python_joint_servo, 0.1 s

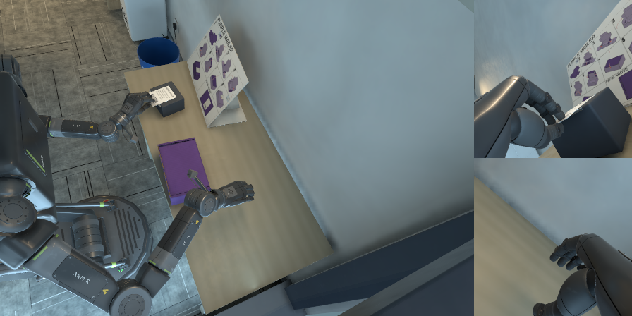R joints 47 45 -52 97 29 -52 41, 591 -226 907, 28 5 -96, 95 14 28, 67, tips 15 6 124, 21 88 125, 4 87 125, -13 88 122, -28 90 109. L joints -15 16 -18 109 -90 -57 97, 417 315 859, 71 50 -49, -41 -28 -87, 0, tips 15 -38 124, 24 -53 126, 6 -54 125, -10 -40 62, -21 -40 55. Torso joints 323. Base. Camera 316 -550 1862, 30 42 -86, 92 -37 14
right.servo_j([0.819, 0.788, -0.915, 1.691, 0.503, -0.901, 0.722])
right.gripper.move(0.067)
right.move_thumb(0.015, 0.006, 0.124)
right.move_index(0.021, 0.088, 0.125)
right.move_middle(0.004, 0.087, 0.125)
right.move_ring(-0.013, 0.088, 0.122)
right.move_little(-0.028, 0.090, 0.109)
left.servo_j([-0.261, 0.279, -0.308, 1.895, -1.575, -0.997, 1.691])
left.gripper.move(0.000)
left.move_thumb(0.015, -0.038, 0.124)
left.move_index(0.024, -0.053, 0.126)
left.move_middle(0.006, -0.054, 0.125)
left.move_ring(-0.010, -0.040, 0.062)
left.move_little(-0.021, -0.040, 0.055)
torso.move(0.323)
base.move(0.000, 0.000, 0.000)

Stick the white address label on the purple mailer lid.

right.move_index(0.021, 0.087, 0.125)
right.move_little(-0.028, 0.091, 0.109)
left.servo_j([-0.260, 0.277, -0.306, 1.897, -1.565, -0.993, 1.683])
left.move_thumb(0.016, -0.047, 0.122)
left.move_index(0.023, -0.047, 0.124)
left.move_middle(0.005, -0.049, 0.123)
left.move_ring(-0.010, -0.040, 0.059)
left.move_little(-0.021, -0.040, 0.053)
